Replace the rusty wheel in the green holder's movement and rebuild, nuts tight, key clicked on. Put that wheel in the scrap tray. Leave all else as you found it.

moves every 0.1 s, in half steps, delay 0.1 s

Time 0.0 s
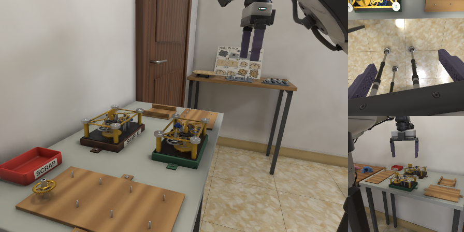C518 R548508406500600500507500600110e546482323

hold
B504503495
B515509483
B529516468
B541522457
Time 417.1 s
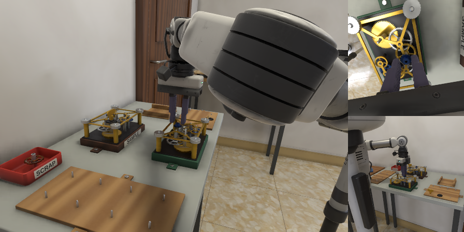C518 R503551394500600500404500528020e519504306

R529480553
R541486574
R550492587
R550498592
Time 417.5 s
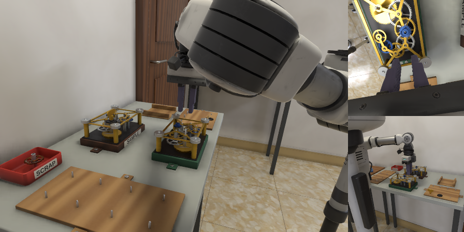C518 R510547407500600500404500528020e514499315

R551504593
R550508592
R550512592
R550518592e473512603
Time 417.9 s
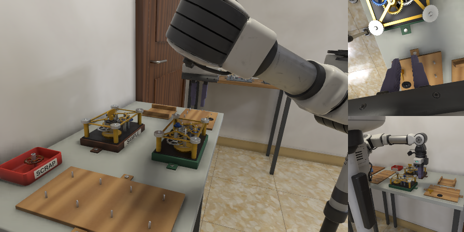C518 R520548427500600500404500528020e507494335

R549524590e473534606
R548534586e482530602
R544544579
R537554565
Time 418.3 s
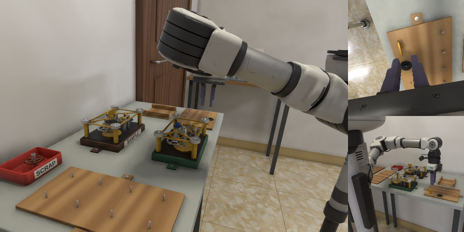C518 R531554446500600499404500528020e503498358

R525556544
R513546523
R504530509
hold
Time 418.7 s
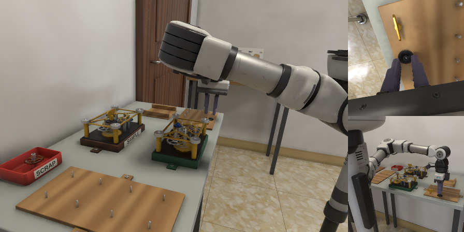C518 R536565454500600500404500528020e502502371

R500502500
hold
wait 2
R500506500
R500514500
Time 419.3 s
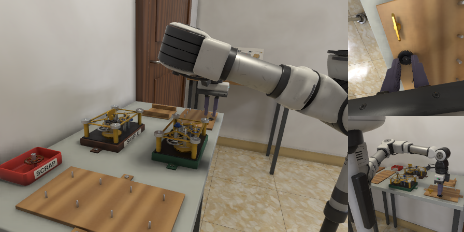C518 R536566454500600500404500528020e502503371

R500516500
R500514500
hold
hold
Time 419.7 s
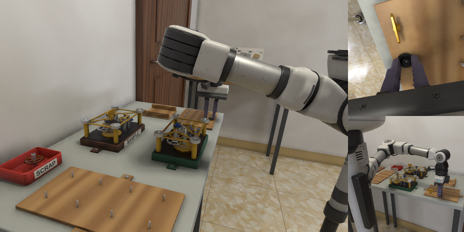C518 R536569454500600500404500528020e502504371

R500500500500500500489
hold
hold
hold
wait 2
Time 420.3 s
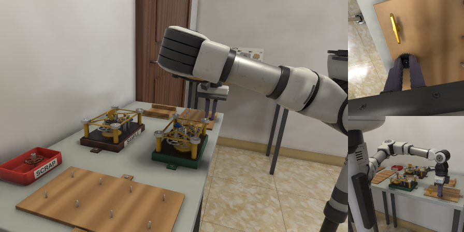C518 R536569454500600500404500528011e502504371

hold
R500500500500500500497
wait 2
R500496500
R500490500
R500482500
R499476498
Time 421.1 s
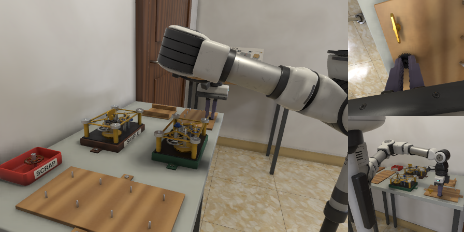C518 R536568454500600500404500528011e502504371

R497468492
R492460481
R482454456
R475452435
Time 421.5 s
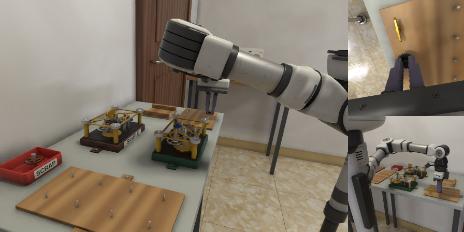C518 R535561452500600500404500528011e502500368

R469456419
R467464412
R464470408
R463474407
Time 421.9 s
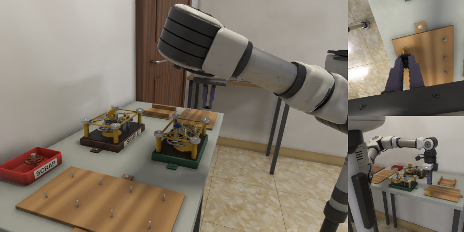C518 R529552436500600500404500528011e503497349

R464478404
R464482404e528520399
R462486405
R462488405
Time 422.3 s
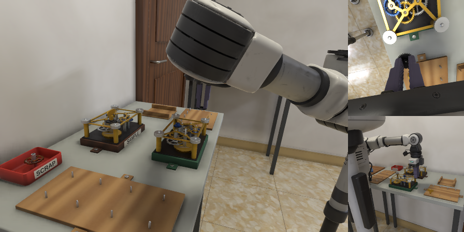C518 R521547415500600501404500528011e509499327

R464490404
R464494404e563494411
R465500410e566492419
R469504419e554510434
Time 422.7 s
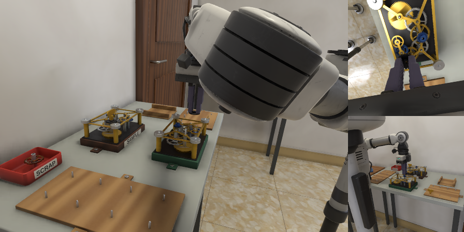C518 R513545395500600501404500528011e519503306

R476512444
R484516465
R494510485
hold
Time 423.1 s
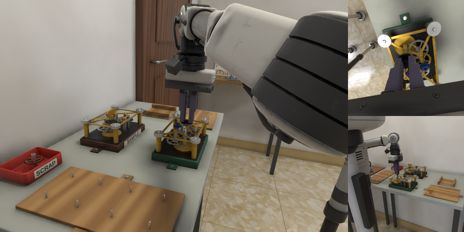C518 R508547382500600501404500528011e528506295

R500500500
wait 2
R500502500
R500508500
R500510500
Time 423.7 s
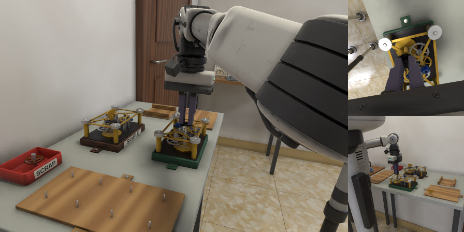C518 R507548381500600500404500528011e528506295

R500510500
R500510500
R500512500
R500512500
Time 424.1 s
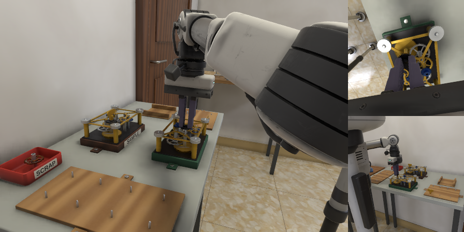C518 R507550381500600500404500528011e528507295

R500510500
R500510500
R500510500
R500510500
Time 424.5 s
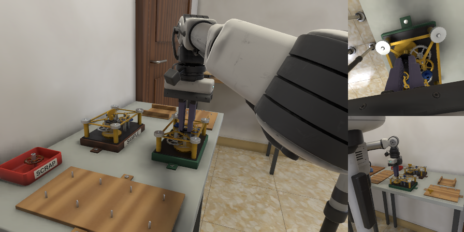C518 R507552381500600500404500528011e528508295

R500512500
hold
R500504500
hold
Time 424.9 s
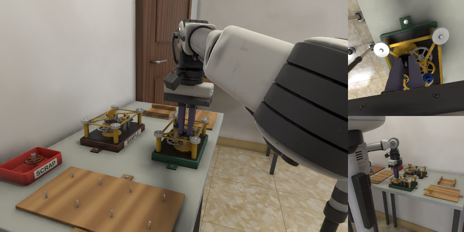C518 R507554381500600500404500528011e528509294

hold
R500502500500500500509
hold
hold
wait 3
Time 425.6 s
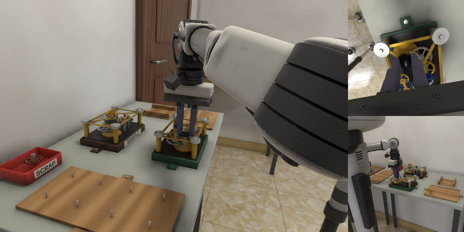C518 R507554381500600500404500528020e528509294

R500498500
R500490500
R500480500
R500470500
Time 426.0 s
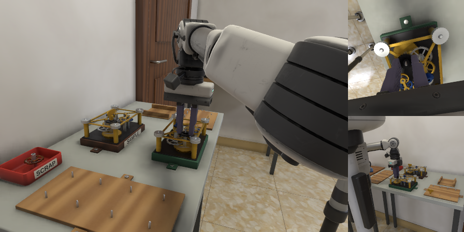C518 R507554381500600500404500528020e528509294

R503468512
R514474534
R524484561
R533494584
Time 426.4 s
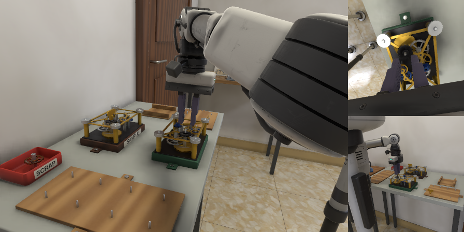C518 R509548384500600500404500528020e526505297

R539500597
R541506600
R541510600
R541514600
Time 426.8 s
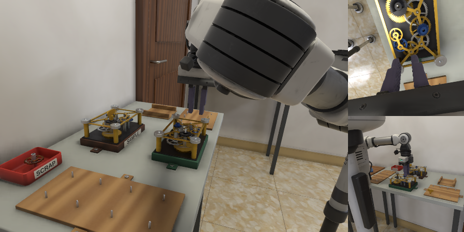C518 R517547404500600500404500528020e515498314

R541516600
R540522598
R537528593
R534534586
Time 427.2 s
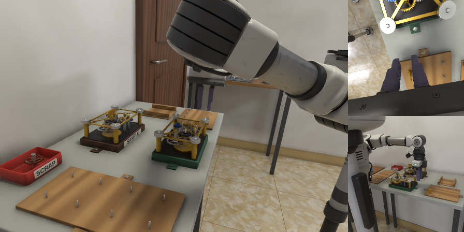C518 R525551425500600499404500528020e507494337

R526538567
R515536540
R507526517
hold
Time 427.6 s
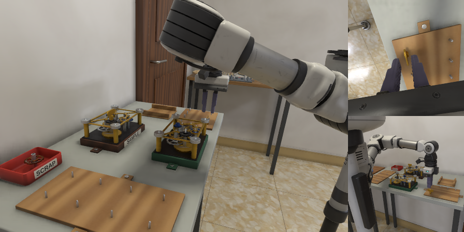C518 R531559440500600499404500528020e504495354

R501502502
hold
hold
hold
R499512498
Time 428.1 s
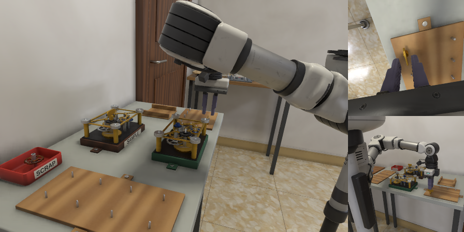C518 R531560440500600500404500528020e503496355

R499524498
R500528500
R500524500
R500514500
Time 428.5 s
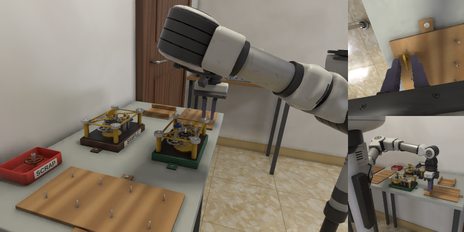C518 R531565440500600500404500528020e503497355

hold
hold
R500500500500500500480
hold
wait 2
